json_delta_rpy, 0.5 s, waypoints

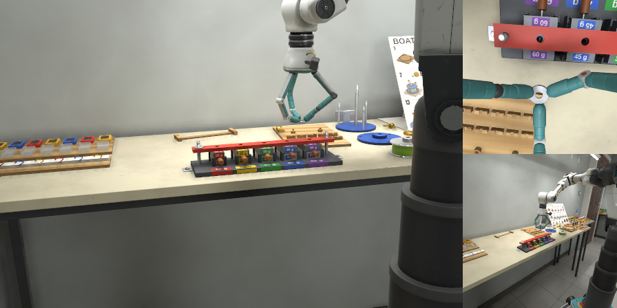R 332 -441 63, 1 0 -100, 99 12 1, 17, tips 0 -15 167, 14 7 167, -13 7 167. Base. Camera 25 737 342, 37 -89 -27, -92 -38 -3

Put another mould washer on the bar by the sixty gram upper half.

{"arm": {"position": {"x": -71.7, "y": 26.7, "z": -4.4}, "rotation": {"roll": 0.4, "pitch": 0.7, "yaw": 33.6}, "grip": 0.01, "thumb": {"thumb_x": 0.0, "thumb_y": 2.5, "thumb_z": -1.5}, "index": {"index_x": -4.5, "index_y": -2.0, "index_z": -2.6}, "middle": {"middle_x": 4.3, "middle_y": -2.1, "middle_z": -2.4}}, "base": {"forward": -0.1, "left": 0.2, "turn_left": 0.0}}
